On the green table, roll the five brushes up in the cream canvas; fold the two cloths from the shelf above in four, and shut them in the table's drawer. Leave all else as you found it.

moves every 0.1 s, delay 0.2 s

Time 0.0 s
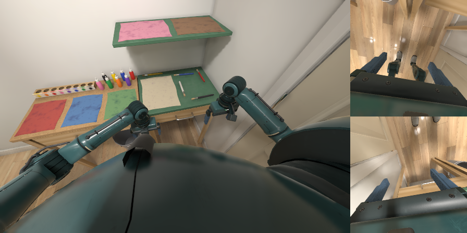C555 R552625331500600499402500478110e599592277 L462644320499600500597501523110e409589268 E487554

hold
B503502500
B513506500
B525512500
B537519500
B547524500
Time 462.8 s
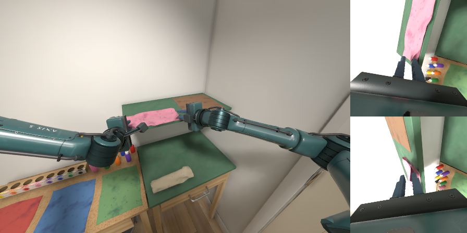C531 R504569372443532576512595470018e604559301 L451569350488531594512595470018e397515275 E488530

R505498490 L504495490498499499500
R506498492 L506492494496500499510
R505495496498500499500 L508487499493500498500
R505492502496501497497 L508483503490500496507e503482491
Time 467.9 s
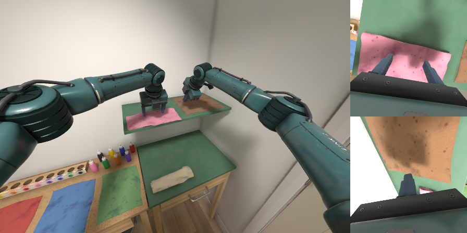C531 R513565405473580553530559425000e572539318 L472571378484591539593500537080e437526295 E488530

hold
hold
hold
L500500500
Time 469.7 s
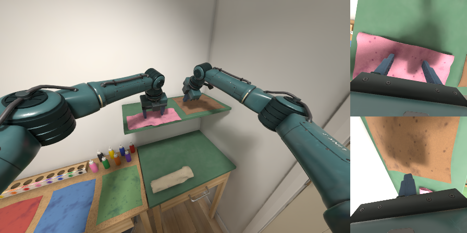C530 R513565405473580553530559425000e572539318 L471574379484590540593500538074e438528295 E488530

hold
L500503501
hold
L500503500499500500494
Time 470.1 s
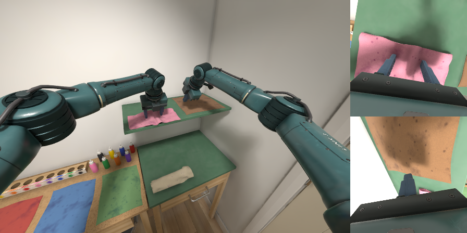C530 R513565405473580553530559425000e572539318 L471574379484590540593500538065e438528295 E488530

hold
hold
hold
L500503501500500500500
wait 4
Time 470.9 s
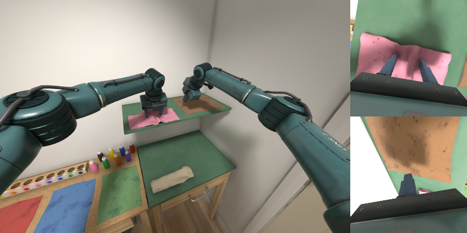C530 R513565405473580553530559425000e572539318 L471574379484590540593500538059e438528295 E488530

hold
hold
hold
hold
hold
L500503500
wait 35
L500503501500500500494
hold
L500503500499500500497
hold
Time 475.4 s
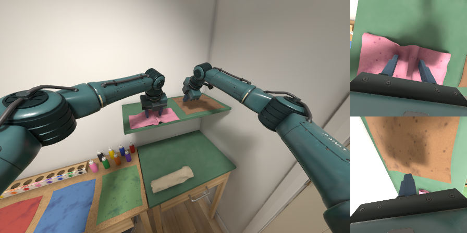C530 R513565405473580553530559425000e572539318 L471574379484590540593500538054e438528295 E488530

L500504500
hold
L500503500500500500494
hold
L500503500499500500497
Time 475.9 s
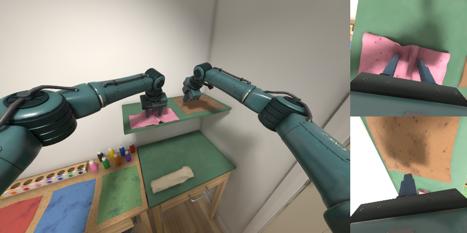C530 R513565405473580553530559425000e572539318 L471574379484590540593500538047e438528295 E488530

hold
hold
L500504500
L500504500500500500494
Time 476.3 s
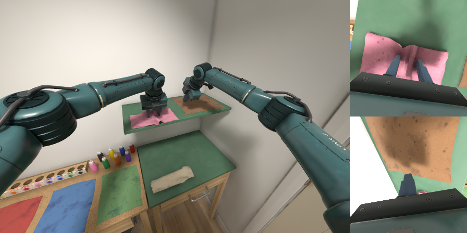C531 R513565405473580553530559425000e572539318 L471574379484590539593500538043e438528295 E488530

L500503500
L500503501500500500497
hold
hold
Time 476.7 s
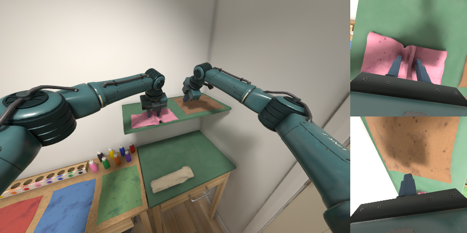C530 R513565405473580553530559425000e572539318 L471574379484590540593500538034e438528295 E488530

hold
L500503500499500500494
hold
hold
L500504500
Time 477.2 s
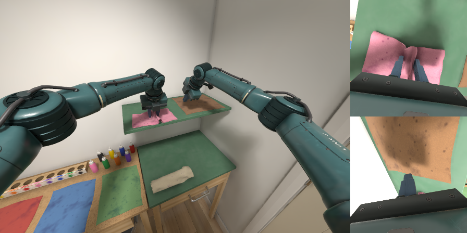C530 R513565405473580553530559425000e572539318 L471574379484590540593500538028e438528295 E488530

L500504500500500500494
L500503500
L500503500499500500497
hold
hold
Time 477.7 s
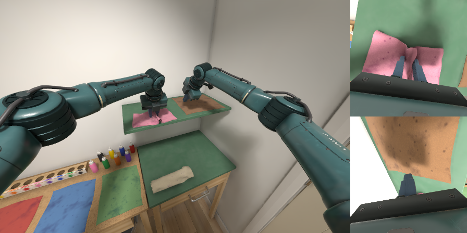C530 R513565405473580553530559425000e572539318 L471574379484590540593500538020e438528295 E488530

L500504500
L500504500500500500494
L500503500
L499503500499500500497
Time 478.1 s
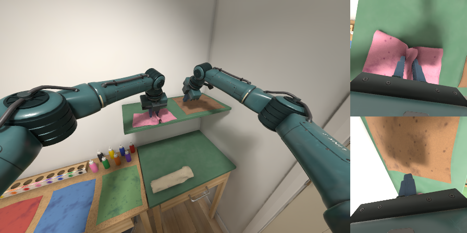C530 R513565405473580553530559425000e572539318 L471574379484590540593500538014e438528295 E488530

hold
L500504500499500500496
hold
L500503500
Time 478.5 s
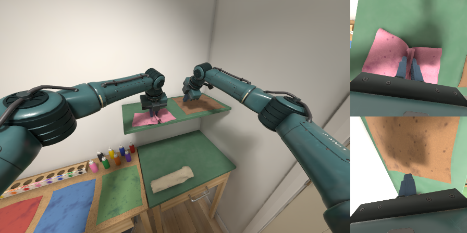C531 R513565405473580553530559425000e572539318 L471574379484590540593500538009e438528295 E488530

hold
L500504500500500500497
hold
L500503500
hold
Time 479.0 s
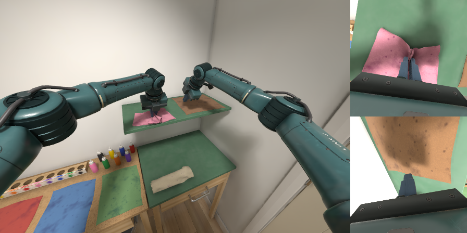C530 R513565405473580553530559425000e572539318 L471574379484590540593500538006e438528295 E488530

L500503500499500500497
L500504500499500500504
hold
L500503500
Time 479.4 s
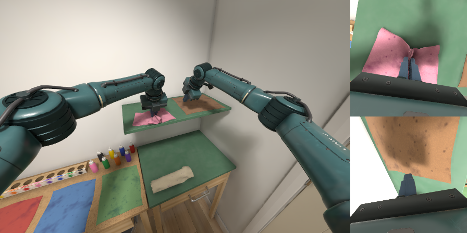C530 R513565405473580553530559425000e572539318 L471574379484590540593500538006e438528295 E488530

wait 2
L500501500
L500499500
L500495500
L500491500
L500490499500500500504
L500490500
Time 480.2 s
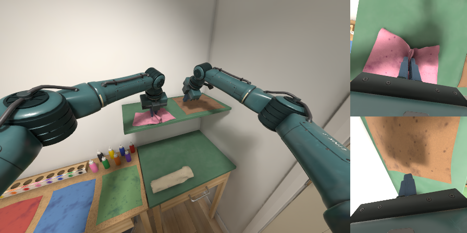C531 R513565405473580553530559425000e572539318 L471573379484590539593500538004e438528295 E488530

L500490500499500499500
L501490500
L500492500
L500494500
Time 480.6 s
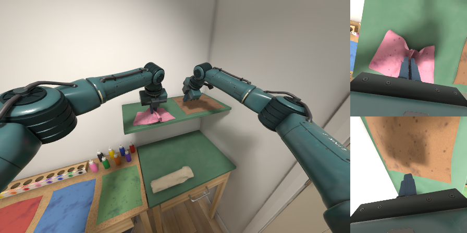C531 R513565405473580553530559425000e572539318 L471569379484591539593500538004e439526295 E488530

hold
L500499500
hold
hold
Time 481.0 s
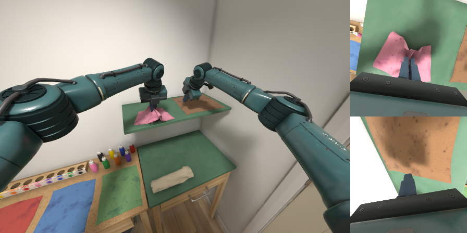C531 R513565405473580553530559425000e572539318 L471566379484591538593500538004e440525295 E488530

L500497500
L499493500
L500488499
L500484499
L499481499501500501500
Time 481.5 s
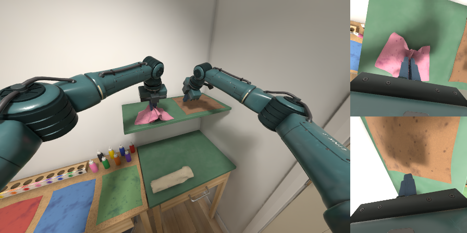C531 R513565405473580553530559425000e572539318 L471564379485591539593500538004e440524294 E488530

L499481499501501501500
L499481498500503500500
L498482497500505500500
L497484496500509500500
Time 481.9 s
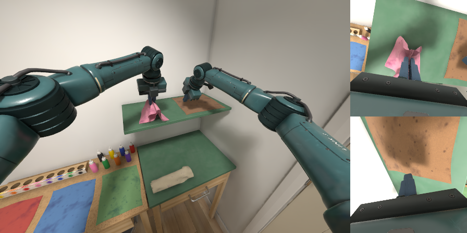C531 R513565405473580553530559425000e572539318 L471556378485591539593500536004e441521293 E488530

L496487495500512500500e482490495
L495488494500515500500
L495489494500517500500
L495489494500517499500
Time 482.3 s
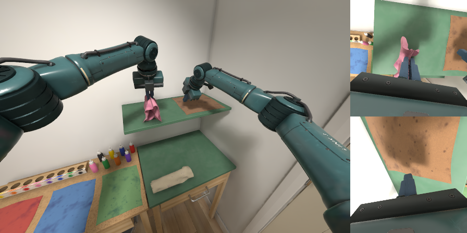C531 R513566405473580553530559425000e572539318 L469550376490591541597500523004e437518292 E488530

L495490494500517499500
L495492493500517500500
L496495493500518500500
L496497493500518500500
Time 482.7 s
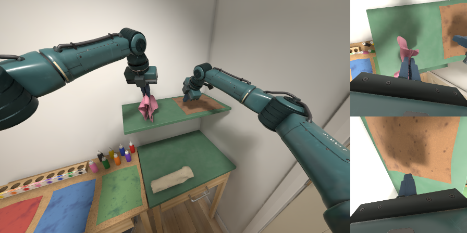C531 R513566405473580553530559425000e572539318 L467546374501590543600500498004e428516290 E488530

L495499493500517500500
L495499493500517500500
L495500493500517500500e486502496
L496500493500517500500
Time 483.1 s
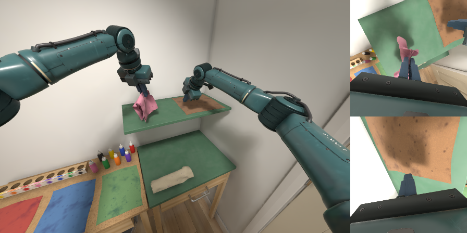C531 R513566405473580553530559425000e572539318 L465545371511590541596500473004e420517289 E488530

L496500492500517500500
L495500492499517500500
L495500493500517500500
L495499493500517500500
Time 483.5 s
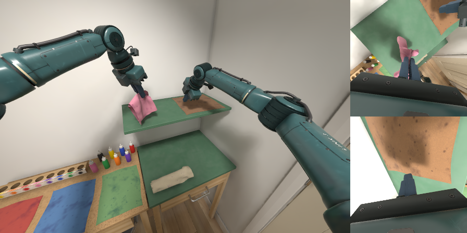C531 R513565405473580553530559425000e572539318 L463545367522591536585500447004e414520287 E488530

L495500492500518500500
L495499492500518500500
L495500492500517500500
L495500492500517500500
